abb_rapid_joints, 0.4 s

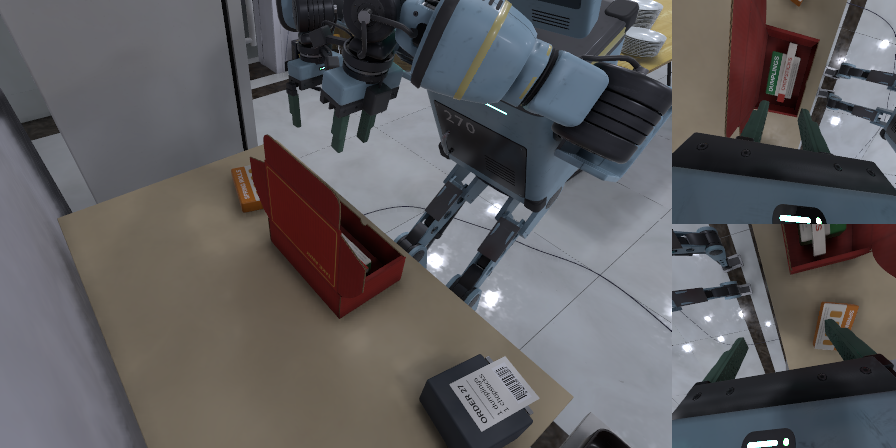R joints 149 55 -98 121 -66 90 -24, 416 -221 228, -1 9 -100, 100 -1 -1, 108. L joints 148 14 -89 73 117 -95 -28, 530 20 330, 0 -16 -99, -100 1 -1, 42. Torso joints 351. Base. Camera 906 440 684, -46 -55 -70, -79 62 3
T_ROB_R: MoveAbsJ [149.1,54.8,-98.3,120.9,-66.2,90.0,-23.7], vmax, fine, tool0;
T_ROB_R: g_MoveTo 108.0;
T_ROB_L: MoveAbsJ [147.7,13.9,-89.5,73.5,117.4,-95.4,-27.7], vmax, fine, tool0;
T_ROB_L: g_MoveTo 42.1;
Set_torso [351.3];
Set_base [0.0,0.0,0.0];

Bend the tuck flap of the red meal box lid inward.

T_ROB_R: MoveAbsJ [149.2,54.8,-98.2,121.0,-66.1,90.1,-23.7], vmax, fine, tool0;
T_ROB_L: MoveAbsJ [135.9,15.9,-79.9,64.4,120.0,-79.3,-38.1], vmax, fine, tool0;
Set_base [0.1,-0.2,0.0];
